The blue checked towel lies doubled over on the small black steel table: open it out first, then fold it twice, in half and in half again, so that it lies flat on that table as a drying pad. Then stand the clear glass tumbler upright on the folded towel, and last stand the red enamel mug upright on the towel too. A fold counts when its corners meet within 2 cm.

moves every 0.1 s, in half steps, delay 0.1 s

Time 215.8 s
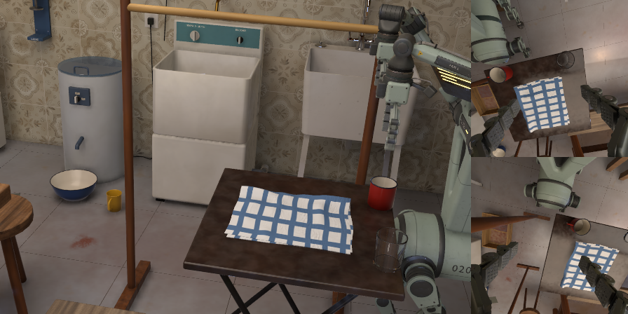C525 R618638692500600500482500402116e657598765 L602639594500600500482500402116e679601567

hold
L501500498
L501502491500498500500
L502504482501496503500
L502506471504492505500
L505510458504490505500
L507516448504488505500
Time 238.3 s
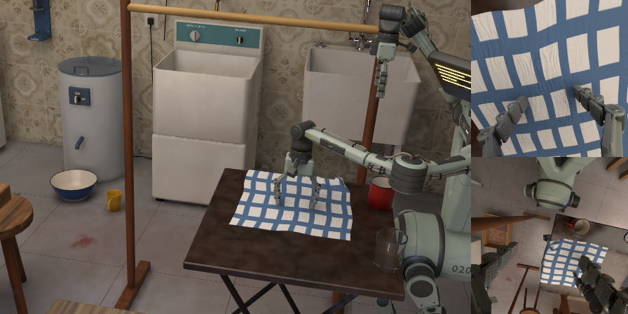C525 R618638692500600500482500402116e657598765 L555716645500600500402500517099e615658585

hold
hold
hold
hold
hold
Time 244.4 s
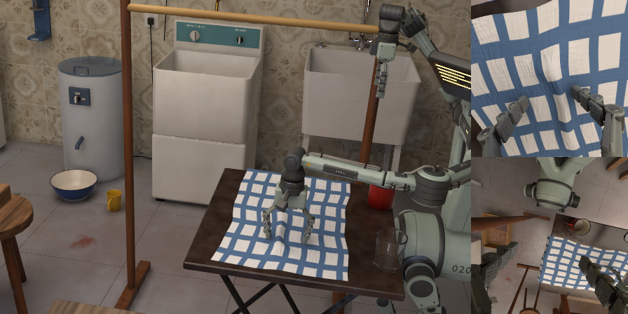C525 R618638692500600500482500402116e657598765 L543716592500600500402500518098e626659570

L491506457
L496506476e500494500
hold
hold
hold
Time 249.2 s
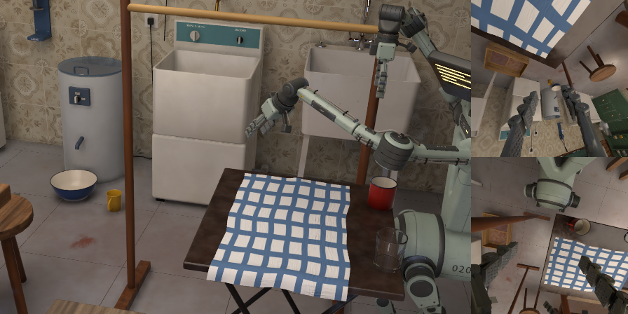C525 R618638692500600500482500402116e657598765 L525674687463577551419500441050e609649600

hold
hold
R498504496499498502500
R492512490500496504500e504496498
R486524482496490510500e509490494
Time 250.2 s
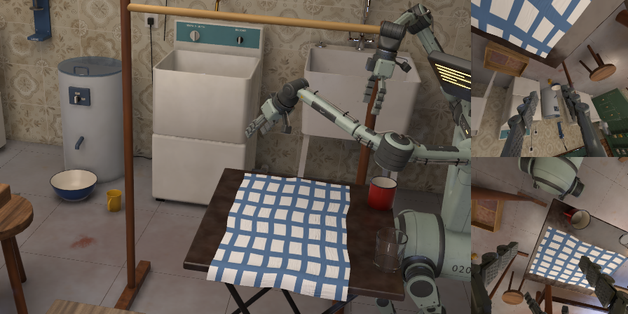C525 R609653682481598493506494400116e661593762 L525674687463577552419500441050e609649600

R464562475495464527500e526478488
R467558482495464527500e529478487
R474552489496466526500e531478488
R480544495497468524500e528480489 L500498500
R484536499498470522500e524484491
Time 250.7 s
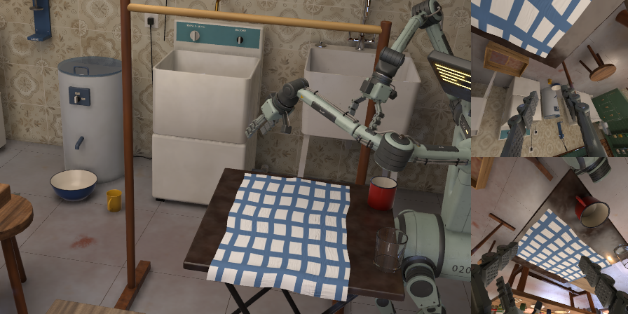C525 R601668678463591480539496408116e668587758 L525674687463577552419500441050e609649600

R490530501498476518500e521486492
R494522501499482513500e517490492
R496512502499488509500e512492496
R499506502e506496499
Re503498499
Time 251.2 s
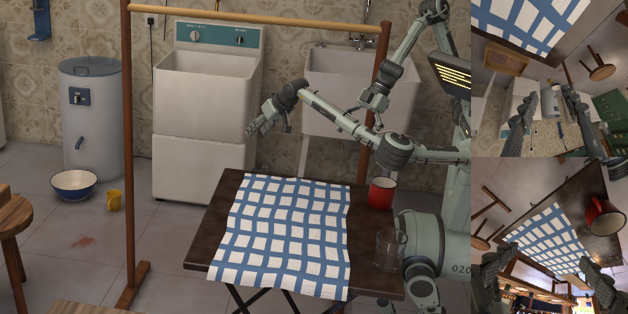C525 R599674678456586473553500415116e672585756 L525674687463577552419500441050e609649600

R500500500500500500500
hold
hold
R500504500 L500504500
R500512500e500512500 L500514500e500512500
R500528500e502528501 L500528500e500526500
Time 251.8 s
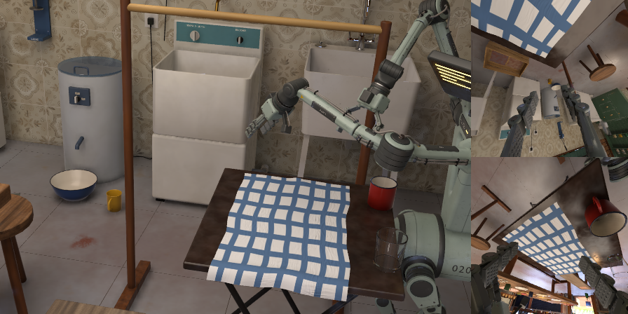C525 R599674678456586472553500415116e672586756 L525675687463577552419500441050e609650600

R500540500e500540500 L500540500e500538500
R500550500e498542496 L500548500e500546500
R500548500e498540496 L500548500e500546500
R500542500e500540500 L498542499e500540500
R500540500e500540500 L500540500e500540500
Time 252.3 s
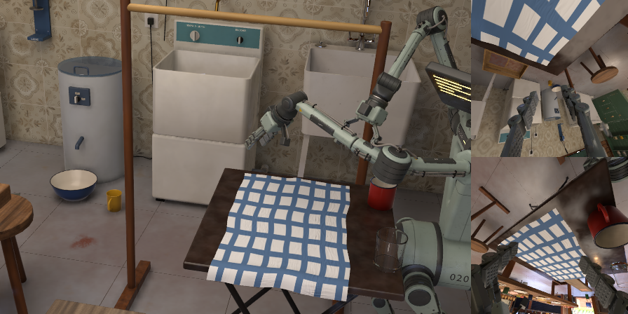C525 R599686678456586473553500415116e672597756 L525687687463577552419500441050e609662600

R500540500e500540500 L500540500e500540500
R500540500e500540500 L500540500e500540500
R500540500e500540500 L500540500e500540500
R500538500e502540501 L500538500e500540500
R500534500e501540503 L500536500e499538502
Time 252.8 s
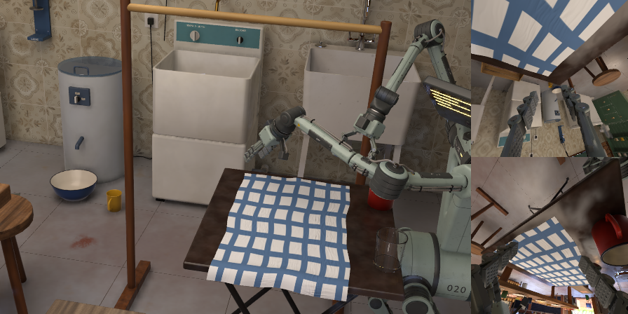C525 R599698678456586473553500415116e672608756 L525698687463577552419500441050e609673600

R500526500e503540507 L500526500e501532503
R500514500e502524504 L500512500e501518503
hold
hold
hold
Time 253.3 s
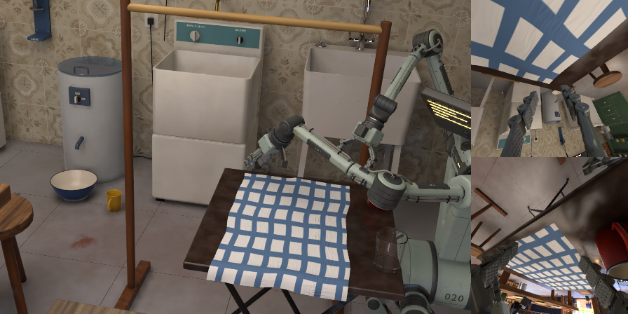C525 R599702678456586472553500415116e672613756 L525702687463577552419500441050e609678600

L500504500
R500502500500500500460
R497508498500500500460 L502508501498500499500
R493516496501500498460e481510500 L502516501497500498500
R492520495e475514503 L502522501498502496500
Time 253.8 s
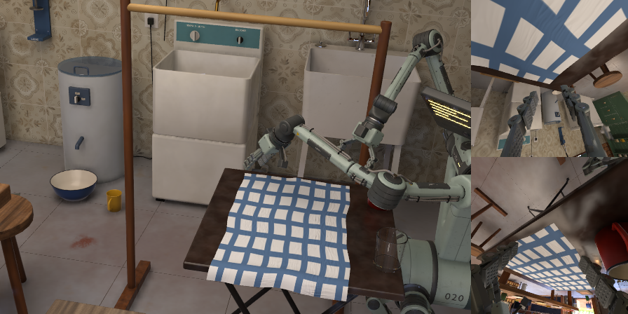C525 R599703678457586473553500415116e670614756 L526704687463578551419500441050e609678600

R493520496501498498500e476514501 L502522501498502496500
R496518495501498498460e477512502 L502518501497500498500
R497518498501500498460e479512503 L499518502497500498500
R498516499501500498464e483512504 L499518502
R500516500501500498500e485512505 L500518500497502498500
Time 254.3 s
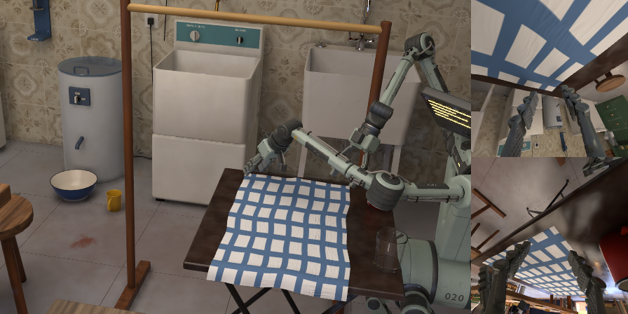C525 R597709677458587474554500416076e664618757 L526709687466580549418500442050e608680602

R500512500501500498500 L501510498
hold
hold
hold
hold
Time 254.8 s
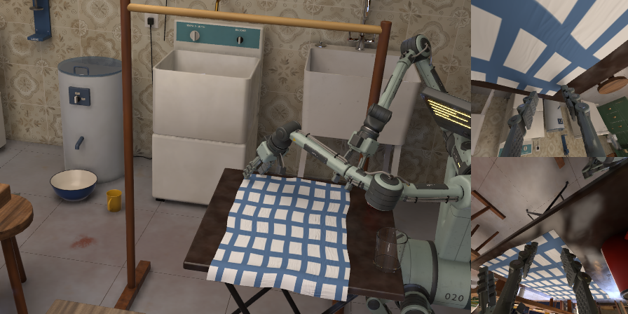C525 R597710677459588474554500416050e663619757 L526711687466581548418500443050e608680602

hold
L500502500
L500506500
L500508500
L500508500
L500510500
L500510500
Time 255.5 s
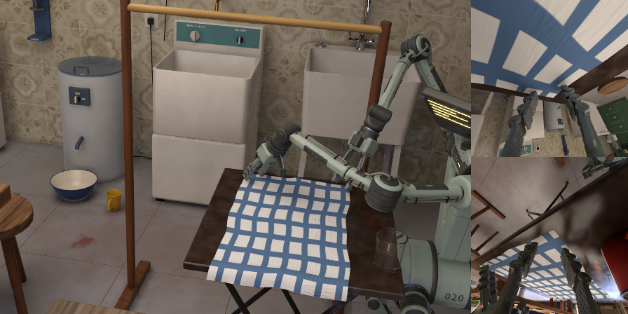C525 R597710677459588474554500416050e663619757 L526712687466581549418500443050e608681602

L500514500
L500500500
hold
hold
hold
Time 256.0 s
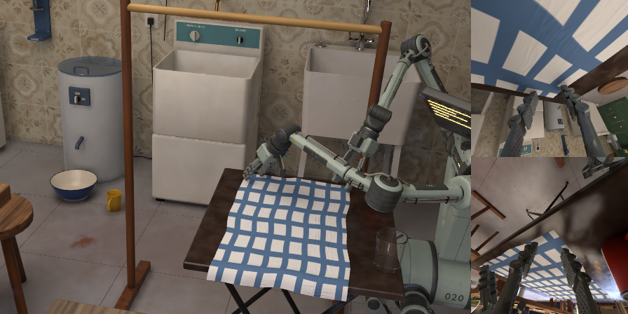C525 R597710677459588474554500416050e663619757 L526712687466581548418500443050e608681602

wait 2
R500502500
R500506500
R500508500
R500510500
R500510500
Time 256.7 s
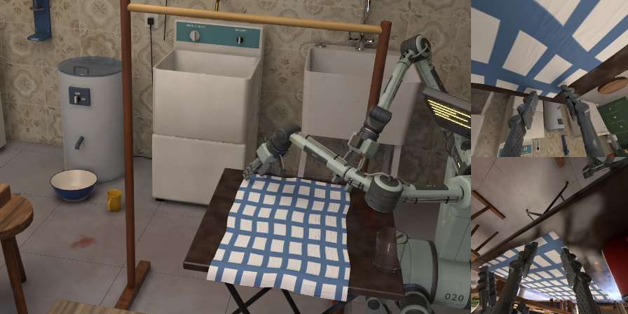C525 R597712677459588474554500416050e662619757 L526712687466581548418500443050e608681602

R500510500
R500510500
R500500500
hold
hold
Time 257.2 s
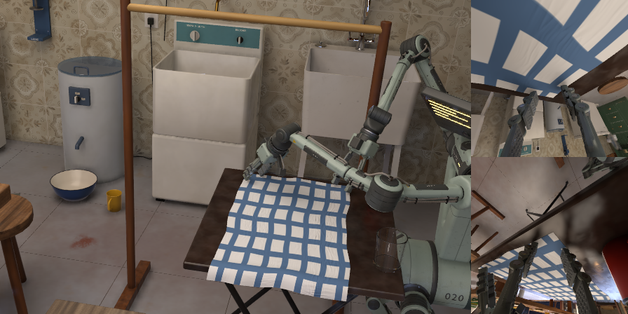C525 R597712677459588474554500416050e662619757 L526712687466581548418500443050e608681602

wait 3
R500502500 L500502500
R499504502500500500490 L500504500500500500490
R496504502500500500490 L504504498500500500490
R492504502500500500490 L508502498500500500490
R489504503 L510502499
R489504503 L508504498
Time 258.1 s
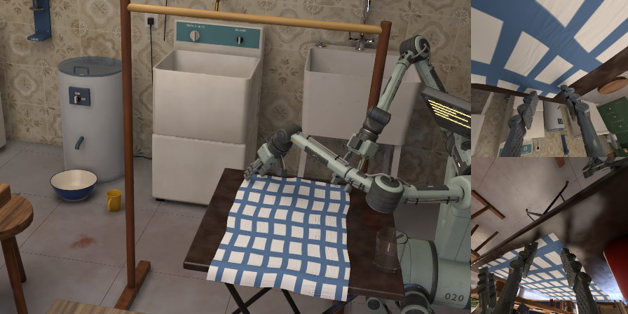C525 R596712677459587473554500416050e661620757 L527712687466581549418500443047e608681600

R489504503 L508504498498500499470
R489504503 L508506498498500499490
R489506503 L507506500500500500490
R488508500502500501490 L506508499500500500490
R492508502503500499490 L503506499498500499494
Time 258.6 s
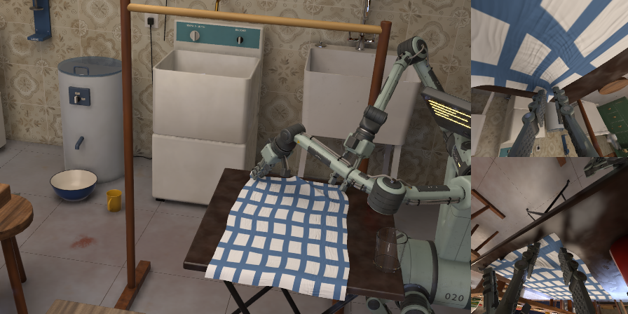C525 R594712677459587473554500416040e660621757 L529712687466580549418500443015e609681598

R496508502501500498490 L502508501498500499490
L501508503498500499490
R499508502502500501490 L500508500498500499490
R500508500502500501490 L498506499500502500494
R500508500501500498490
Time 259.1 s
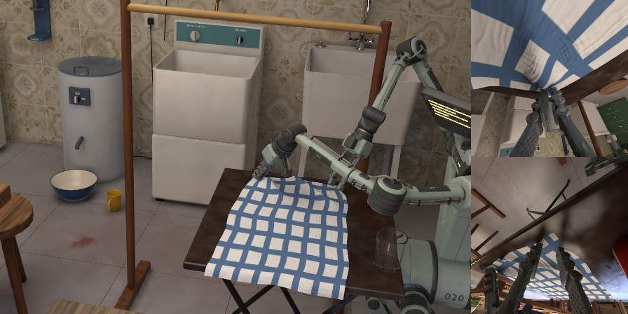C525 R593712677459587473554500416030e660621757 L530712687466581548418500443013e609681598

R499508502501500498490 L499506502498500499491
L499508502498500499483
R499508502501502498490
R500508500501500498490
R500508500502500501492
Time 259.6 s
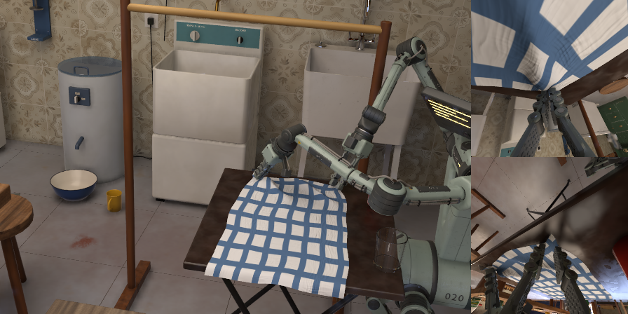C525 R593712677459587473554499416014e659622758 L530713687466581549418500443002e609681598

R499508502502500501495
R499506502
hold
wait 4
R500504500 L500504500
R500498500 L500498500
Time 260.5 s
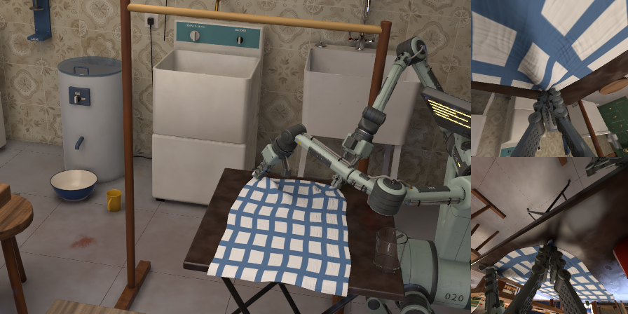C525 R593713677459587474554500416002e659621757 L530713687466581549418500443002e609681598

R499490502 L500492500500498500500
R498484499 L500486500
R498482499500500500495 L501482498
R499476497499500502500e512492500 L499476497503500502500
R499468494498502503500 L500468496507500504500
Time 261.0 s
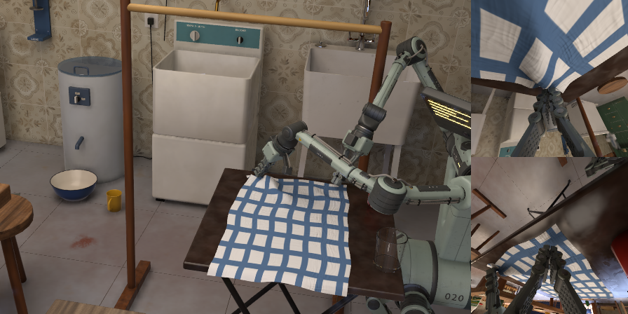C525 R593708677459587474554500416001e661621758 L530709686466580549418500442002e609680598

R498450492496502507500 L501450491509498508500
R498438492495502508500 L500438488511496509500e512482477
R500436493495502508500 L500436488512496507500e514478478
R499442490496502507500 L502444489510498506500e511484483
R498466496 L500466496e504496493
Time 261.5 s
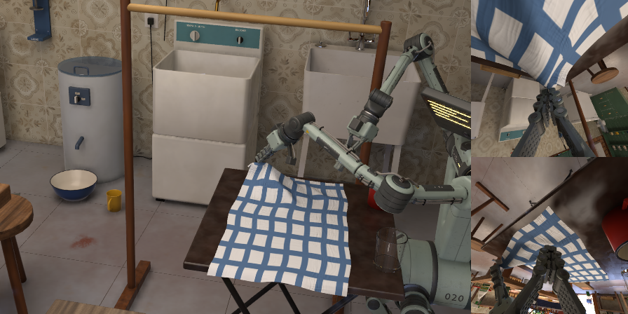C525 R592693675452583471552500415000e667618760 L530693684459572555420500440002e612676592

hold
hold
hold
R500500500 L501500498
hold
hold
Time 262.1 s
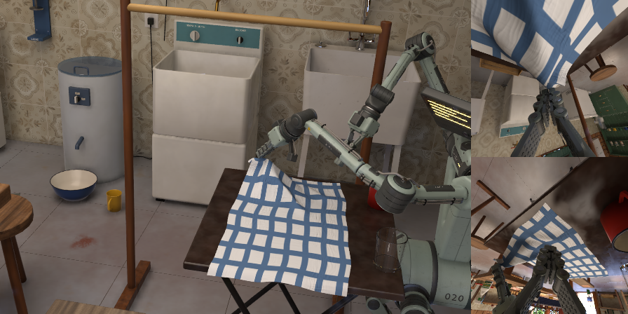C525 R592691675452583471552500415000e667617760 L530692683459572556420500440002e612676592

hold
R501502498499506497540 L496506502
R504504498500512496540 L495512504498500499500
R505506496500516493540 L495518504497500498500
R505506496501520491540 L495520504497500498500
R504506498501520491540 L495520504495500497500
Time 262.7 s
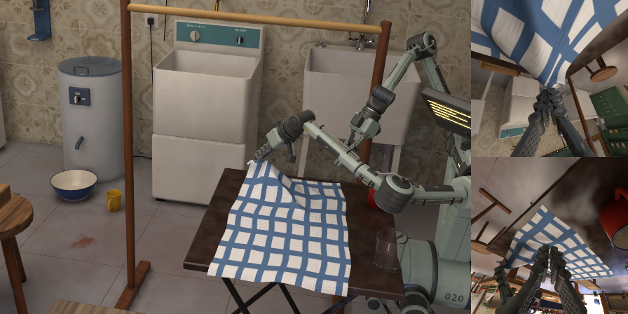C525 R593692674453585476544498410015e667616755 L529695684460573555420500441002e611677594

R507504497501520491540e504488467 L495520504
R507504497501520491535 L494520506497502498500
R505506496501520491500 L495520504497502498500
R504508498502520489500 L494520506497500498500
R505506496502520489500e489504479 L494518506496500500500
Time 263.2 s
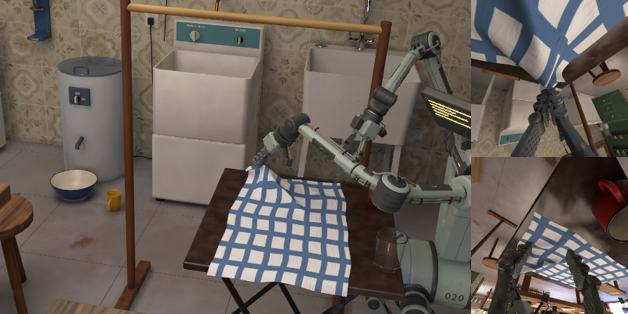C525 R594694673457589485525496403070e668614747 L528700686462576553419500441002e610678597

R507506497501520491500e484508488 L495518504494502499500
R507506497501520491500 L495520504
R505506496501520491500 L493520503497500498500
R505506496501520491500 L493520503497500498500
R506506499501520491500 L494518506497500498500
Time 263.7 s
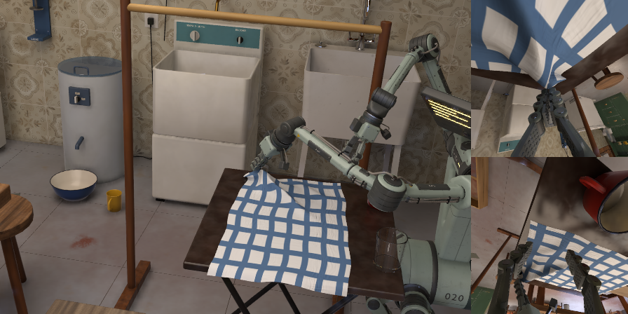C525 R596696672464593494505496400070e665615742 L526706687464579550419500442002e609679601

R507504497501520491500 L494520506497500498500
R505506496501520491500 L495520504495502497500
R505506496501520491500 L495518504
R504504498500514493500 L495514504498500499500
R504502498500510496500 L498510503498500499500
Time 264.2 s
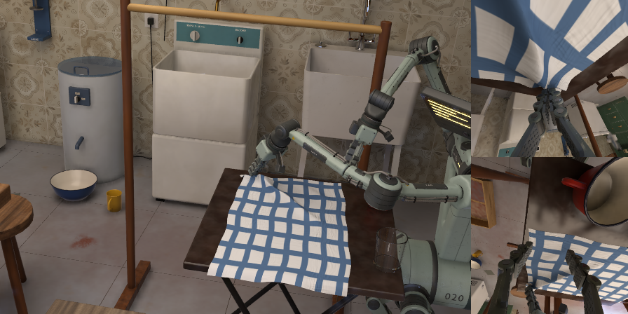C525 R598697671471596501486497401070e663615737 L525711688467581548418500443002e607681604

hold
hold
hold
hold
L498496499500500500538
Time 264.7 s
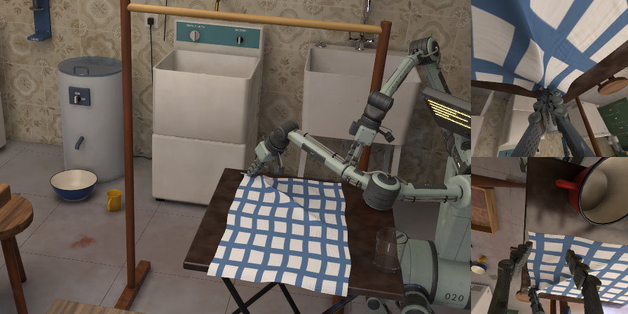C525 R598697671473596502483497402070e663615736 L525712688467582547418500443002e607681604

L498490499500500500540
R500502500 L500488500500500500540
L502486501500500500540
R500506500 L500474500500500500540e502478504
R500508500 L500462500500498500540e499474509
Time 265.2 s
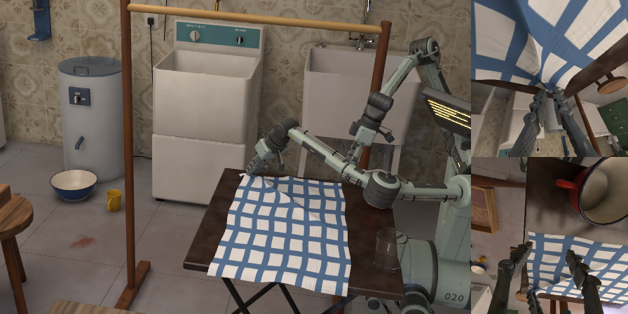C525 R598698671473596502483497402070e663616736 L524708688467582547418500443026e607678605

R500508500 L500464500500490500540e502480504
R500508500 L498478496502480501530
L497490493502472501500
R499502502 L497494493501466503500
R499502502 L498498496501464503500
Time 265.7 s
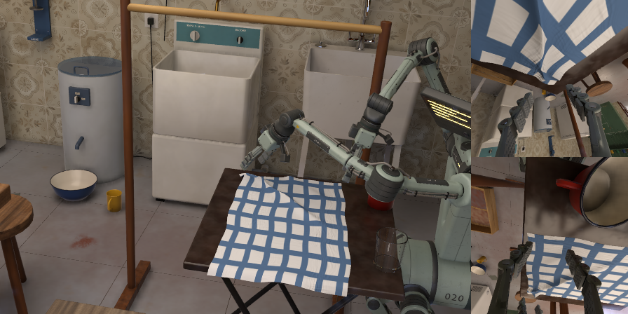C525 R598700671473596502483497402070e662616736 L524702687457581540432500427070e608674604

R500504500 L498500496501466503500
R500504500 L497500493501466503500
R500504500 L497500493502466501500e504478505
L499500494502466501500
R500502500 L499498494501466503500
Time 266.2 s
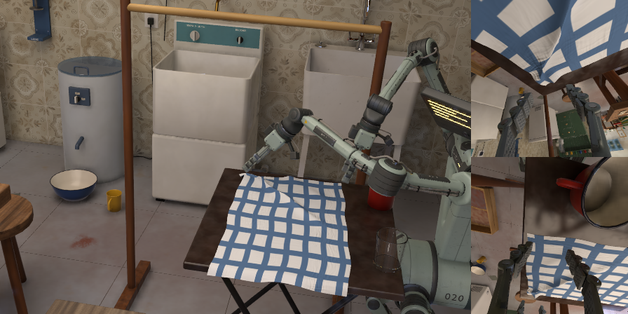C525 R598700671473596502483497402070e662616736 L523702686445580524459499409070e609669605

R500502500 L499500494501468503500
R500504500 L498500496502472501500
L499500497502480501500
L499500497500486500500
L501502498500492500500
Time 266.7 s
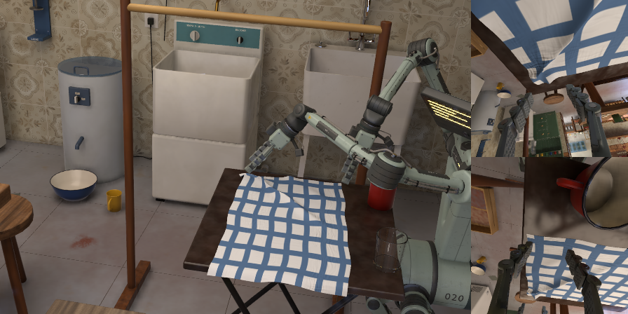C525 R598701671473596502483497402070e662616736 L523702684439579512481500402070e609667609

hold
hold
L500500500
R499502502 L500500500500500500490
R491510506501500498500 L496506500499500497500
R485516512502500497500 L494514499
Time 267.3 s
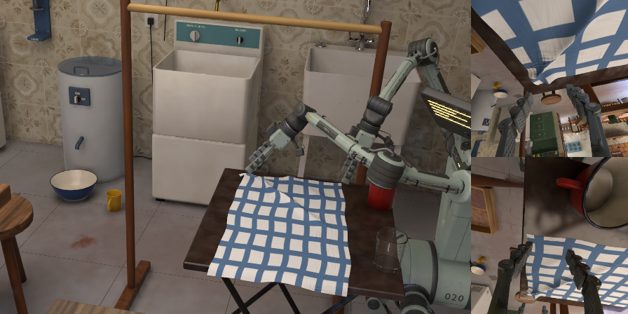C525 R598701672473596502483497402070e661617736 L523702684439578511483500402070e608667609

R483520513502500497500 L494520499500500496500
R484522511502500497500e487508494 L495518497500500496500
R486522510502500497500 L496518500
R490524508 L496520500498500499500
R495526504 L497524501
